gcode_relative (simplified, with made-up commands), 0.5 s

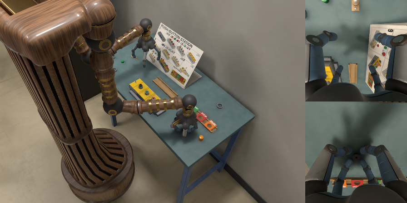R 392 -530 19, 0 0 -100, 76 65 0, 43, tips 0 -31 179, 31 0 178, 0 32 179, -31 0 178. L 600 49 109, 0 0 -100, 76 65 0, 150, tips 0 85 179, 85 0 179, 0 -85 179, -85 0 179. Base. Camera -389 -1063 1458, 43 45 -78, 73 -68 1

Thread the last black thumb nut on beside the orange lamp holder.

T1 G91 G1 X0.1 Y0.5 Z-0.2 A0.1 B0.1 C0.1 S27.9
T1 M100 (thumb) 0.0 6.9 0.1
T1 M100 (index) -7.5 0.0 0.3
T1 M100 (middle) 0.3 -8.1 0.1
T1 M100 (ring) 7.5 0.0 0.3
T2 G91 G1 X17.3 Y84.9 Z-1.0 A-0.1 B0.0 C3.1 S118.6
T2 M100 (thumb) 0.0 -12.9 0.0
T2 M100 (index) -19.9 -0.1 -0.1
T2 M100 (middle) -0.1 18.9 0.0
T2 M100 (ring) 19.1 -0.1 0.0
